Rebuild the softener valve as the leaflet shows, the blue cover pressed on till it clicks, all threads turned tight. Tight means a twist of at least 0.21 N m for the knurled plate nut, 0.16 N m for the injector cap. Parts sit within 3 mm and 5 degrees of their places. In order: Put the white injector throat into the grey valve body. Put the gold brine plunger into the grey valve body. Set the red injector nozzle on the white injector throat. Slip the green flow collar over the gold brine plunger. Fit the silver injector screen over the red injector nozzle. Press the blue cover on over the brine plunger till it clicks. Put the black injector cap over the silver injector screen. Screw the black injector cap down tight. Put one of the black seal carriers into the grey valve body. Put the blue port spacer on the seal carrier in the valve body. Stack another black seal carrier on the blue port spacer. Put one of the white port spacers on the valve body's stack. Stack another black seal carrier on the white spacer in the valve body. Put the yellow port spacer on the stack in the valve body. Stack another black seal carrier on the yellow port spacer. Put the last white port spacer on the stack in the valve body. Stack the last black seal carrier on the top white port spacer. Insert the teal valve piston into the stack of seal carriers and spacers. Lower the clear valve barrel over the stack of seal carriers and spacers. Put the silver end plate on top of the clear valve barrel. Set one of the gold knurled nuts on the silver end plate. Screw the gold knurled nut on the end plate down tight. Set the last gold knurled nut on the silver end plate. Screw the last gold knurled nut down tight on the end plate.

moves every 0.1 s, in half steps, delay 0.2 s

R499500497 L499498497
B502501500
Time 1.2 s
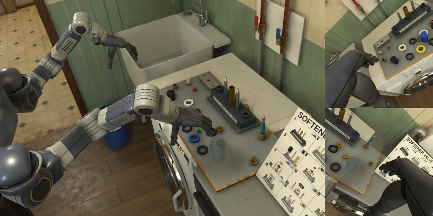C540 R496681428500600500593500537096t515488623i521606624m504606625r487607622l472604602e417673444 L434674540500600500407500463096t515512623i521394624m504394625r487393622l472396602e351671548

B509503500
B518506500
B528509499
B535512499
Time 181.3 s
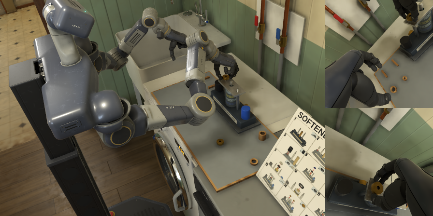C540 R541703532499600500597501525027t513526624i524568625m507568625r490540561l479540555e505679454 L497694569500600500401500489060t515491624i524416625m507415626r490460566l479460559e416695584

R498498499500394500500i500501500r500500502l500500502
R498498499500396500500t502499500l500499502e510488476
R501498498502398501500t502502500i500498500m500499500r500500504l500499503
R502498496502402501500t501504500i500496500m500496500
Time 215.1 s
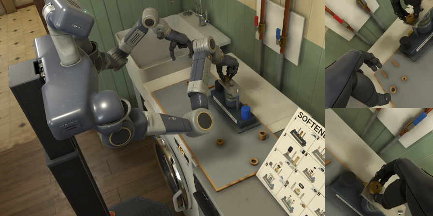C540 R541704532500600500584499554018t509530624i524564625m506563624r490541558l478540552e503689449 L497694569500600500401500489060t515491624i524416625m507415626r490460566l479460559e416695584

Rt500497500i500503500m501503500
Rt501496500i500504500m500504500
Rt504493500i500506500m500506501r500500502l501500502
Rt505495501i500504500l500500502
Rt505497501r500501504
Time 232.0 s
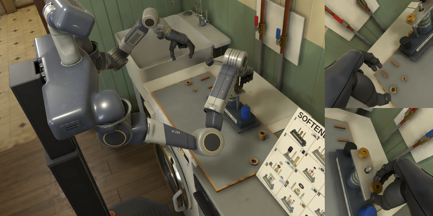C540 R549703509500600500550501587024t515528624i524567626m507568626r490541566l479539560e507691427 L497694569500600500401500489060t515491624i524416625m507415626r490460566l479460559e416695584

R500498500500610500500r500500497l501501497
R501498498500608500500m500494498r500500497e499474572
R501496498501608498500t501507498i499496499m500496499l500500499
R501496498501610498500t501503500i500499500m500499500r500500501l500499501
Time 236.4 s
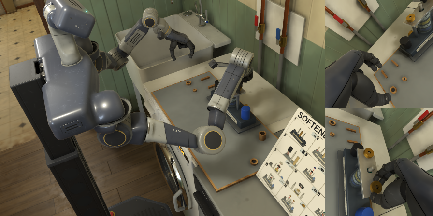C540 R550704509500600499532501595023t514528625i524567626m507566626r491540566l479539560e508688427 L497694569500600500401500489060t515491624i524416625m507415626r490460566l479460559e416695584

R497498501500610500500t503510498i499494499
R499496502500610500500r500500497l501501497e501482559
R499496502501610498500
R500498500499610497500t502508498i499496499m500497499l500500499
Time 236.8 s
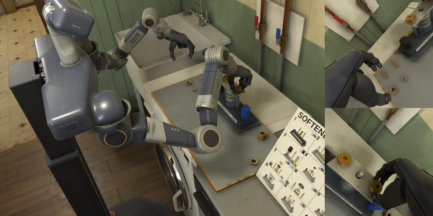C540 R549704509499600500590501543021t514530624i524567625m507566625r491540563l479539557e507691430 L497694569500600500401500489060t515491624i524416625m507415626r490460566l479460559e416695584

R500498500498610499500t501503500i500499500m500499500r500500501l500499501
R500496500498596499500t500500499i500502500m500501500r500500502e484458584
R499496497499520497500t501499500i500503500m500503500l500500501
R500498496501440498500t501498500i500504500m500504500
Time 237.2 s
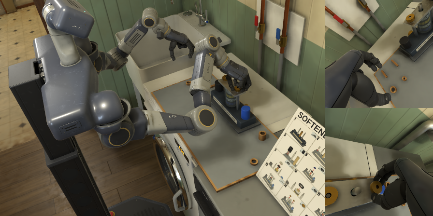C540 R549704509499600500594501466022t513528625i524566625m507566625r491540561l479539556e505686447 L497694569500600500401500489060t515491624i524416625m507415626r490460566l479460559e416695584

R499500493500402500500i500502500
R499498493500392500500t500499500m500501500e513526414
R499498497500390500500i500499500
R499498497500392500500t500498500l500500501
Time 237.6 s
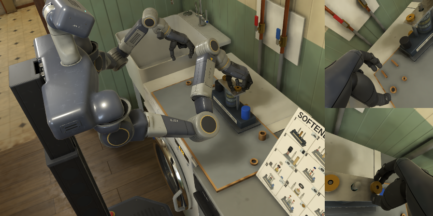C540 R549704509500600500600500507028t513526624i524570625m507570625r491540562l479539556e506688442 L497694569500600500401500489060t515491624i524416625m507415626r490460566l479460559e416695584

R499498497500392500500t501498500r500500502
R499498497502392501500t502505500i500496500m500496500r499500504l500500503
R499500497502392501500i500495500m500495500
R501498498502406501500i500495500
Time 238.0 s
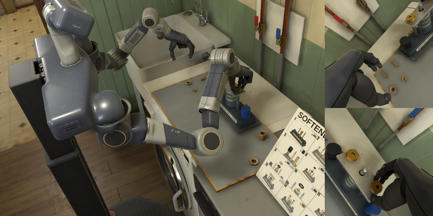C540 R549704509500600499563501578029t514524624i524569625m507569625r491540563l479539557e507691428 L497694569500600500401500489060t515491624i524416625m507415626r490460566l479460559e416695584

R498498499502482501500t500501500i500498500m500499500e505488498
R496498498500562500500t500505498i499496498m500499499r500501499l500500499
R495498497500600500500t501510497i499495498m500497498r500500497l501500497
R496498498503608499500t502511497
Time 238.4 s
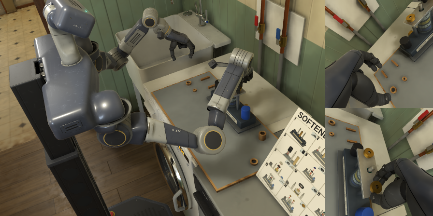C540 R550704509500600499533501595023t514528625i524567626m507566625r490540566l479539559e509688426 L497694569500600500401500489060t515491624i524416625m507415626r490460566l479460559e416695584

R498498499501610498500i499493499m499495499r500500497
R498498499500610500500t503510498m499495499r500500497l501500498
R500496500500608500500l500500498e500472574
R500498500498608499500t502508498i499495499m500497499
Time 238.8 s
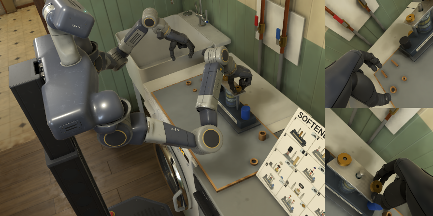C540 R549704509500600500590500543021t514530624i524567626m506566625r490540563l479539556e507691429 L497694569500600500401500489060t515491624i524416625m507415626r490460566l479460559e416695584

R500498500498610499500t501503499i500499499m500500499r500500501l500500501
R498498499498596499500t500500499i500502500m500502500
R499498497498520499500t500499500i500503500m500503500
R500498496498438499500t501498500i500504500m500504500e514518447
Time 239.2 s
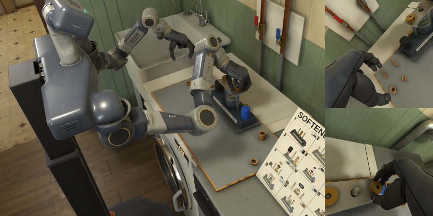C540 R549704509500600501594500465023t513528624i524566625m506566625r490540562l479539555e506685447 L497694569500600500401500489060t515491624i524416625m507415626r490460566l479460559e416695584

R499498493500400500500
R499498493500392500500m500501500
R497498496500390500500e506520422
R498498499500392500500
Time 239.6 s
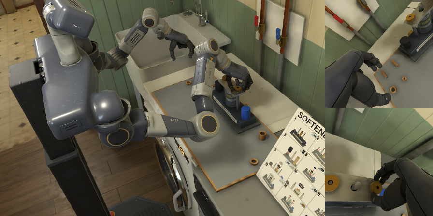C540 R549704509500600500600500507029t513526624i524570625m506570625r490540562l479539556e507687441 L497694569500600500401500489060t515491624i524416625m507415626r490460566l479460559e416695584

R499498497500392500500t501499500r500500501l500500501
R499500497500390500500t502503500i500496500m500497500r500501504l500500503
R501500498502390501500t501504500i500495500m500496500l500500503
R501498498502406501500i500495500
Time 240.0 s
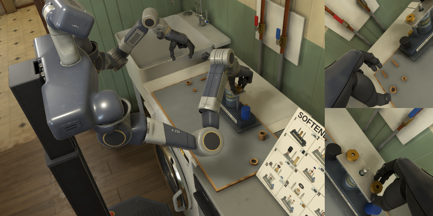C540 R549704509500600499564500577029t514525624i524570625m506569625r490540563l479539557e507691427 L497694569500600500401500489060t515491624i524416625m507415626r490460566l479460559e416695584

R499496497502482501500t500500501i500499500m500501500
R496498498500562500500t500502499i499497499m500500499r500500499e496512491
R495498497500600500500t501507498i499496499m500498499r500500497l500500498
R496498498501608498500t502511497i499495499m500495499l501500497
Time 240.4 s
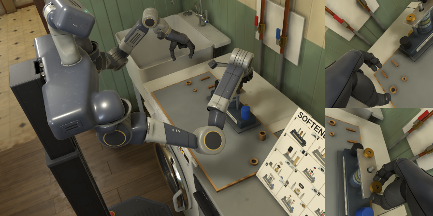C540 R550704509500600500525500597024t515528624i524567626m506566625r490541566l479539559e509688426 L497694569500600500401500489060t515491624i524416625m507415626r490460566l479460559e416695584

R500498500501610498500r500500497
R500498500500610500500i499493499m500494499r500500497l501501497e501482559
R500498500500608500500r500500497
R501498498500608500500t501508498i499496499m500496499l500500499
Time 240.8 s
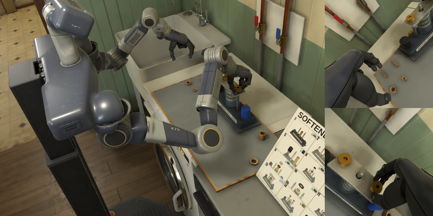C540 R549704509500600500590500543022t515529624i524567625m506566625r490540563l479539557e507690429 L497694569500600500401500489060t515491624i524416625m507415626r490460566l479460559e416695584

R501498498500610500500t500503499i500499499m500499499r500500501l500499501
R499498497500596500500t500500499i500502500m500502500r500500502e485460582
R499498497501518498500t500499500i500503500m500503500
R500498496500436500500t501498500i500504500m500503500
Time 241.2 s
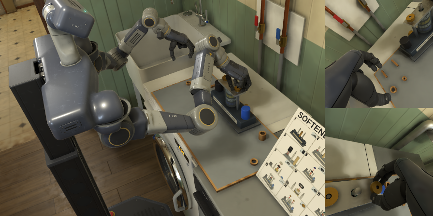C540 R549704510500600500594500465023t514527624i524566625m506566625r490540561l479539556e506685447 L497694569500600500401500489060t515491624i524416625m507415626r490460566l479460559e416695584

R499500493500400500500
R499500493500392500500m500501500e512528412
R497500496500390500500r500500501l500500501
R496498498500390500500r500500502l500500502
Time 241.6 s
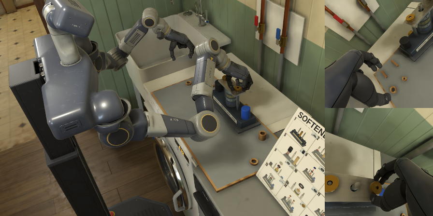C540 R549704509500600500600500507029t515525624i524570625m506569625r490540563l479539556e507687441 L497694569500600500401500489060t515491624i524416625m507415626r490460566l479460559e416695584

R497498501502390501500t500499500
R498496499502390501500t500503500i500496500m500496500r500500503l500500503
R499498497502390501500i500495500
R501496498504406500500i500495500m500501500e512474504
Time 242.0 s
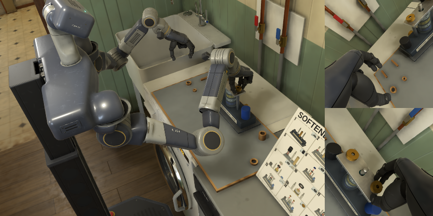C540 R549704509500600498564501577029t515525624i524570625m506569625r490540564l479539558e508690427 L497694569500600500401500489060t515491624i524416625m507415626r490460566l479460559e416695584

R498498499504482500500t500503501i499500500m500502500
R496498498502562501500t501500500i500498500m500499500
R495498497500600500500t501504499i499497499m500495499r500500498l501500499
R496498498501608498500t502508497i499494498m500493498r500500497l501500497
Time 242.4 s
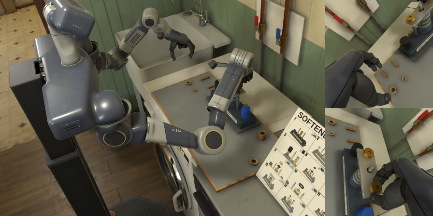C540 R550704509500600499533501595026t514527625i524568626m506569625r490540566l478539560e509687425 L497694569500600500401500489060t515491624i524416625m507415626r490460566l479460559e416695584

R498498499501608498500t501509497i499493498
R500498500500608500500m500493498r500500497l501500497e502480557
R501496498500610500500r500500497l501500497
R499496497500610500500t501509498
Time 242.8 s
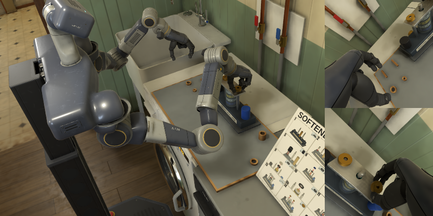C540 R549704509500600500590500543022t515529623i524566625m506567625r491540564l479539557e508690429 L497694569500600500401500489060t515491624i524416625m507415626r490460566l479460559e416695584

R499496497501608498500m500496499r500500497l500500498
R499496497499600497500r499500497l500500498
R497496496498564499500e489466557
R497496496500524500500t501510498i499496499r500501497l500501498
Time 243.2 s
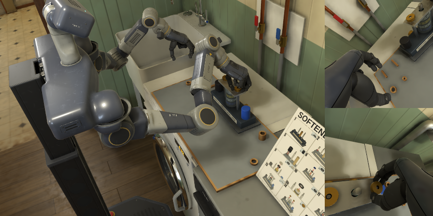C540 R549704510500600500594500465022t515528624i524565625m506566625r491540560l479539554e506684446 L497694569500600500401500489060t515491624i524416625m507415626r490460566l479460559e416695584

hold
hold
R500498496500454500500t501507498i499497499
R500498496500410500500t500502500i500499500m500499500
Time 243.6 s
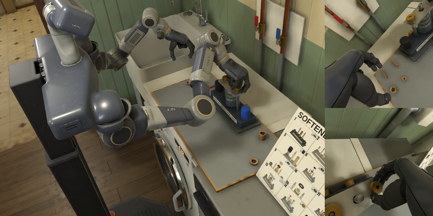C540 R549704510500600500585500447022t515528624i524565625m506566625r491541557l479540552e505680454 L497694569500600500401500489060t515491624i524416625m507415626r490460566l479460559e416695584

R498498495500392500500t499499500i500501500m500501500r500500501
R498498495500390500500t499498500i500502500m500503500e511530409
R498500495502390501500t498498500i500503500m500503500
R499500497502390501500
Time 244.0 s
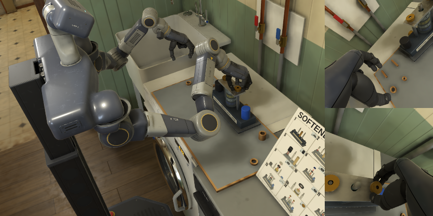C540 R549704509500600499600500507024t516527624i524566625m506567626r491541557l479540552e507686441 L497694569500600500401500489060t515491624i524416625m507415626r490460566l479460559e416695584

R498500499502390501500e502506447
R498498499502390501500t500504500m500495500r499499508l500499508
R499496497503390499500t500505500
R499496497504406500500t500505500m500494500l500499506
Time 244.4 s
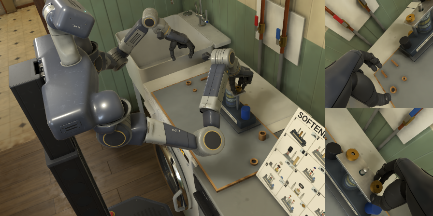C540 R549704509500600498564501577028t515525624i524569625m506569626r491541558l479540552e508689426 L497694569500600500401500489060t515491624i524416625m507415626r490460566l479460559e416695584

R498498499503482499500t500504500m500500499
R496498500500562500500t500501500i500498500m500498499
R494498499500600500500t501506498i499497499m500496498r500501499l500500499
R496498500503608499500t502510497i499495499m500493498r500500497l501500497e498504517
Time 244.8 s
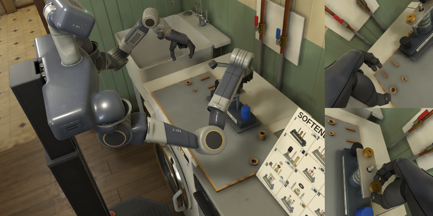C540 R550704509500600499533501594023t514529625i524569625m506566626r490540566l479539560e509687425 L497694569500600500401500489060t515491624i524416625m507415626r490460566l479460559e416695584

R497500501501610498500t502511497i499495499
R497498501501610498500m500493498r500500497l501501497
R499498502501610498500r500500497l501501497e499476576
R499498502500610500500t502508498i500497499m500495498r500500498l500500498
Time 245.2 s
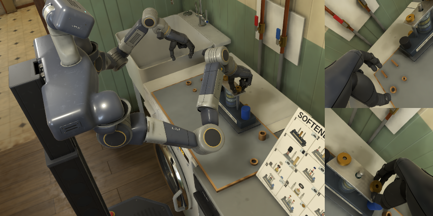C540 R549704509500600500590501543021t514530624i523567625m506565625r490540563l479539557e508689428 L497694569500600500401500489060t515491624i524416625m507415626r490460566l479460559e416695584

R499498502498610499500t501503500i500499500m500499500r500500501l500499501
R500498500498594499500t501500500i500502500m500501500
R500498500499520497500t501499500i500503500m500503500r500500502
R501498498501440498500t501498500i500504500m500504500e512518446
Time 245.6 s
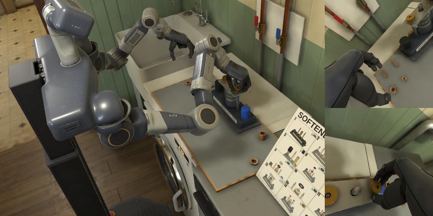C540 R549704509499600500594501466022t513528625i524567625m506565626r490540562l479539556e507684446 L497694569500600500401500489060t515491624i524416625m507415626r490460566l479460559e416695584

R501500494500400500500i500502500
R499498493500392500500i500499500e513524410
R497498496500392500500t500499499
R496498498500392500500
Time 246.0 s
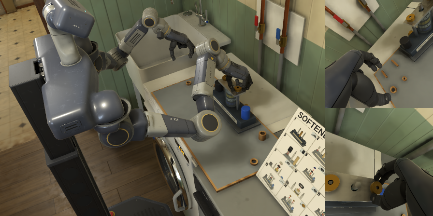C540 R549704509500600500600500508028t514526625i524570625m506569626r490540563l479539557e508686440 L497694569500600500401500489060t515491624i524416625m507415626r490460566l479460559e416695584

R499498497502392501500m500501499r500500501l500500501
R501498498502392501500t501504500i500497500m500495499r500501503l500500503
R502498496502392501500t501503501i500501501m500495500
R500498496503406499500i500502500e511474506
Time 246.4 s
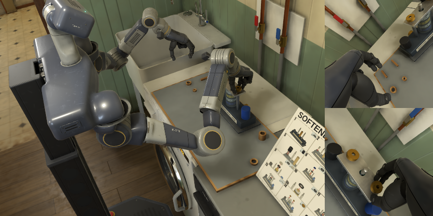C540 R549704509500600499563501577028t514525624i524569625m506569625r490540563l479539557e508689426 L497694569500600500401500489060t515491624i524416625m507415626r490460566l479460559e416695584

R498498499503482499500t501500500i500499500m500500499
R496498500500562500500t501504499i500496499m500499499r500500499l500501499
R495498497500600500500t501508497i499494499m500497498r500500497l501500497
R496498498501608498500t501510498i499495499m500495499
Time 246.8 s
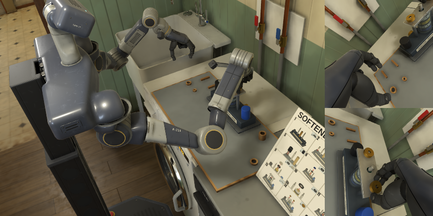C540 R550704509500600499533501595024t515527624i524569625m506566625r490541566l479539560e509686424 L497694569500600500401500489060t515491624i524416625m507415626r490460566l479460559e416695584

R498498499501610498500t502510498i499494499m500493498r500500497l501501497e502492539
R500498500500610500500r500500497l501500497
R500498500500610500500
R498498499498610499500t501508498i500496499m500496499l500500499
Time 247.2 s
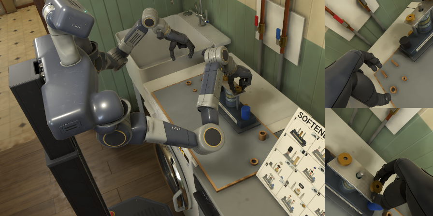C540 R549704509500600500590500543022t514529624i523567625m506566625r490540562l479539556e508688427 L497694569500600500401500489060t515491624i524416625m507415626r490460566l479460559e416695584

R500498500498610499500t500503500i500499500m500499500r500500501l500500501e486462596
R500498500498596499500t500499500i500501500m500501500
R499498497499520497500t501499500i500503500m500503500l500500501
R500498496498438499500t502498500i500504500m500503500
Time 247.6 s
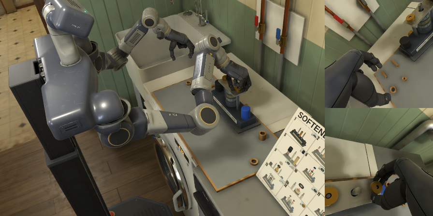C540 R549704510499600501594501466023t513527625i524566625m507565625r490540561l479539555e507683445 L497694569500600500401500489060t515491624i524416625m507415626r490460566l479460559e416695584

R499500493500400500500e518528413
R499498493500392500500i500501500
R498498495500392500500m500501500r500500501l500500501
R498498499500392500500t500499500r500500502l500500502
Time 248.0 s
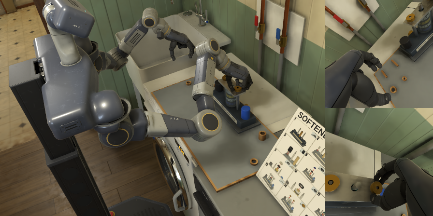C540 R549704509500600500600500507029t515525625i524570625m507569625r490540562l479539556e508685439 L497694569500600500401500489060t515491624i524416625m507415626r490460566l479460559e416695584

R498498499500392500500e500508448
R499498497502390501500t500506500i500496500m500495500r500500503l500500503
R502498496502390501500i500495500
R501498498502406501500i500495500m500499500
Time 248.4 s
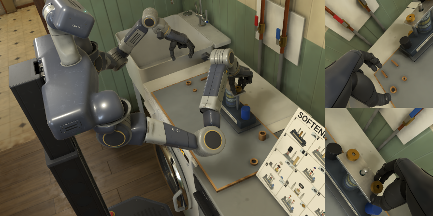C540 R549704509500600499564501577030t515524625i524570625m507569625r490540564l479539558e509689425 L497694569500600500401500489060t515491624i524416625m507415626r490460566l479460559e416695584

R498498499502480501500t500502499i500499499m500499499
R496498498500558500500t501506498i499497499m500497499r500500499l501500499e496510487
R495498497501598498500t501511497i499496499m500495498r500500497l501500497
R496498498501606498500t503512497i499494499m500494498
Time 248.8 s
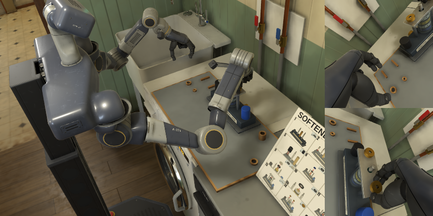C540 R550704509500600499531501595023t514528625i524567625m507567625r490540566l478539560e509686425 L497694569500600500401500489060t515491624i524416625m507415626r490460566l479460559e416695584

R497498501500608500500r500500497l501500497
R499498502500610500500i499493498r500500497l500500498e503482560
R499498502501610498500l500500498
R500496500499610497500t502509498i499495499m499496499r500500498l500500498
